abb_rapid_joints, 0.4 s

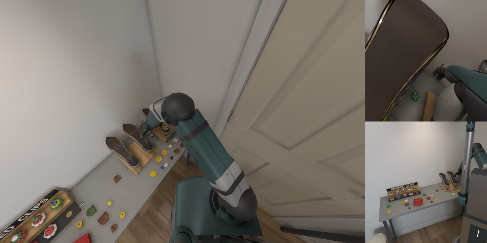R joints -44 47 99 0 2, 484 425 51, -6 -3 -100, 74 67 -7, 96, tips 16 -36 106, 22 129 107, 4 130 108. Torso joints 657. Base. Camera 15 174 802, 61 1 -79, 1 -100 0
MoveAbsJ [-43.5,47.5,99.4,-0.1,1.8], vmax, fine, tool0;
g_MoveTo 96.0;
Set_thumb [15.5,-36.1,106.2];
Set_index [21.6,129.2,106.9];
Set_middle [4.1,130.1,108.2];
Set_torso [657.3];
Set_base [0.0,0.0,0.0];

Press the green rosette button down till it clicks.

MoveAbsJ [-43.5,47.7,100.8,-5.6,3.7], vmax, fine, tool0;
Set_thumb [15.5,-35.1,107.2];
Set_index [21.0,128.3,108.4];
Set_middle [4.1,126.6,109.7];
